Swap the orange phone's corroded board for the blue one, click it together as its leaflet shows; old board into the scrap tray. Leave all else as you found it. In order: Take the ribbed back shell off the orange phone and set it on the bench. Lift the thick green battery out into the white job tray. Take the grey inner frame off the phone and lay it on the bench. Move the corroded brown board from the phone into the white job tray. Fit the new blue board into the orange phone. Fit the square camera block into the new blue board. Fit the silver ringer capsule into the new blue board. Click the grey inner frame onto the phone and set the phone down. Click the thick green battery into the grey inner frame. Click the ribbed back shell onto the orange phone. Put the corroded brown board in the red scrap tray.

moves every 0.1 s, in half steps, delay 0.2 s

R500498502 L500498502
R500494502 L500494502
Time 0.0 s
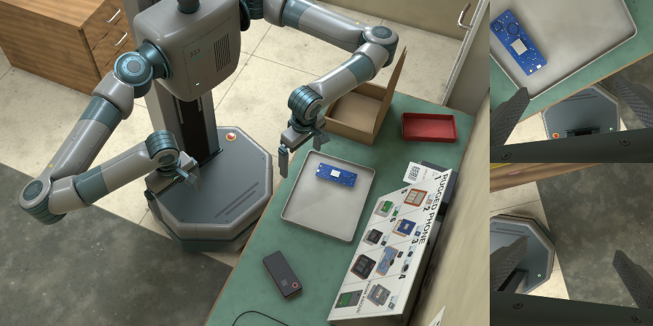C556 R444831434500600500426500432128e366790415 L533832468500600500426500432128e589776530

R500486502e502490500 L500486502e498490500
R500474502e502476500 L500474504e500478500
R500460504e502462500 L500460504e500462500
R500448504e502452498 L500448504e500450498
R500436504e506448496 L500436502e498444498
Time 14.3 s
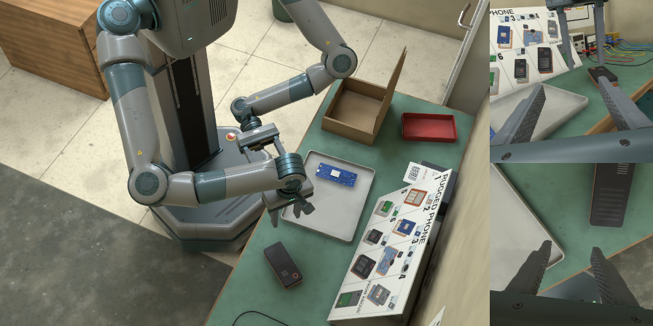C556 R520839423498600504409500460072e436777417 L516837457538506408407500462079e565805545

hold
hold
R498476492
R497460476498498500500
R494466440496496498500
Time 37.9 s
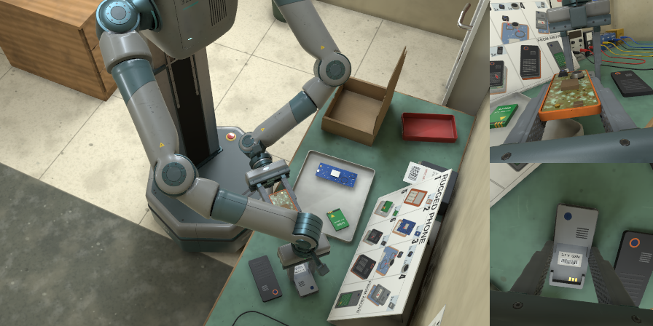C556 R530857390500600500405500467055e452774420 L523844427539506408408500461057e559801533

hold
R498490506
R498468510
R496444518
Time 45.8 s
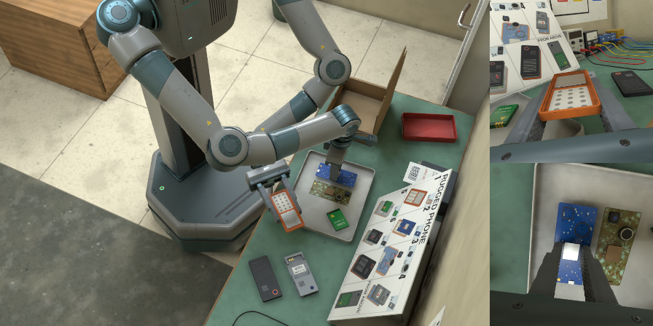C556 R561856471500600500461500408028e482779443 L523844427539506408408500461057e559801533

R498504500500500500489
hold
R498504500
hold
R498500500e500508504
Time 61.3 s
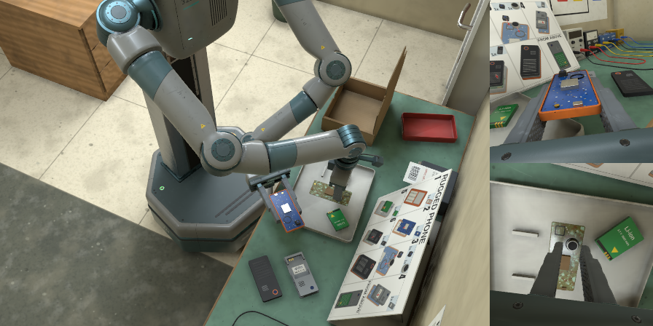C556 R562852451500600500461500408026e478775438 L523844427539506408408500461057e559801533

hold
R498498500
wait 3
R498508500
R498518500
R498528500
R498526500
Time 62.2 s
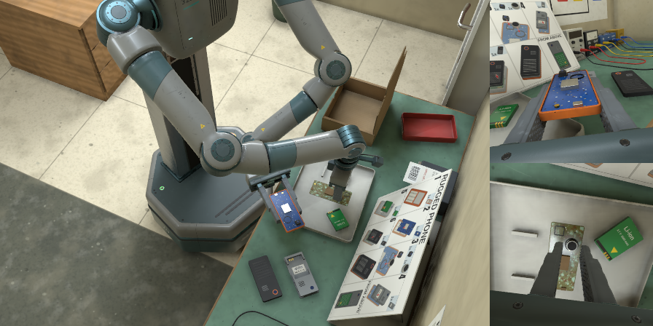C556 R562852451500600500461500408026e478775437 L523844427539506408408500461057e559801533

R498518500
hold
hold
hold
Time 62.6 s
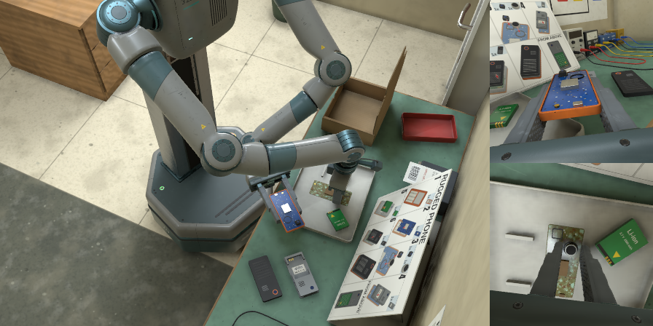C556 R562857450500600500461500408026e478777439 L523844427539506408408500461057e559801533

R498498502500498500487
hold
hold
hold
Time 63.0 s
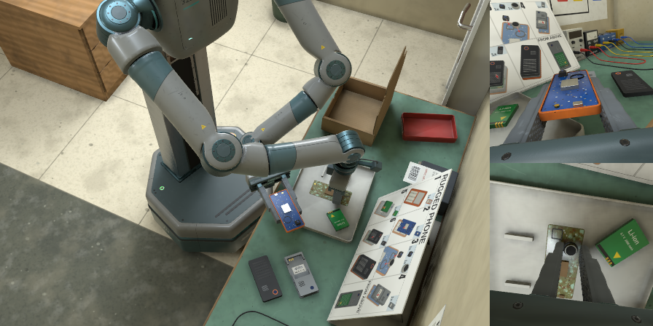C556 R562857451500600500461500408017e478777439 L523844427539506408408500461057e559801533

R498492502
R498468502500502500495
R496440500500506500500
R482414490500518500500
R465406477500532502500e473470461
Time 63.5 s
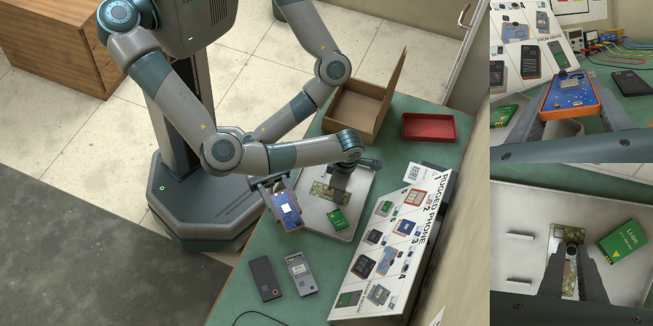C556 R562855451500600500461500408017e478776438 L523844427539506408408500461057e559801533

R437412458502542502500
R417424446504544504500
R402434435504544504500
R396442431504544504500
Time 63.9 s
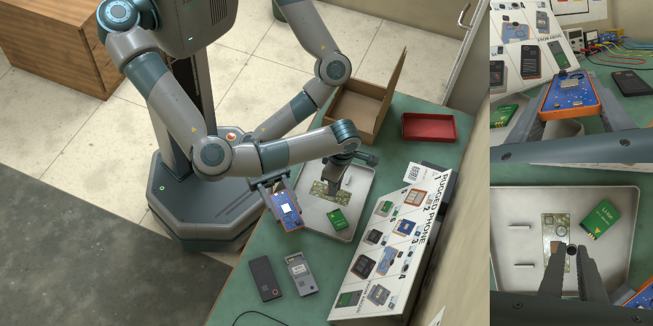C556 R555840446500600500445500417017e473771431 L523844427539506408408500461057e559801533

R394446431502546504500
R396450431502546502500
R400458433502546504500e405492459
R408474440504544504500
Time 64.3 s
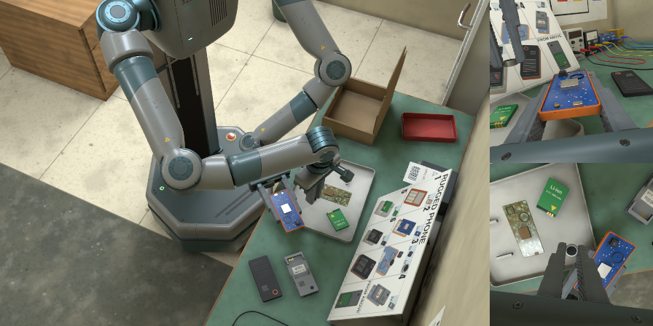C556 R538830434499600502425501434017e457768420 L523844427539506408408500461057e559801533

R431514460504540504500
R459552479502534502500
R482568496500522502500
R494558502
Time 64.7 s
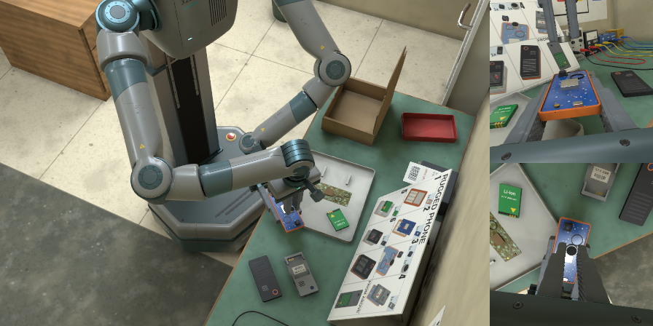C556 R523828424498600505410501456017e441767414 L523844427539506408408500461057e559801533

R500532504
hold
hold
hold
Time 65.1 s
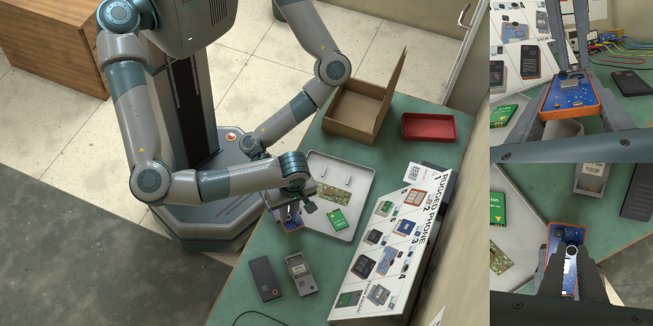C556 R522837424498600505407500462017e438772415 L523844427539506408408500461057e559801533

R498502504
R498508506500498500500
R498510506
R498508504
R500508504
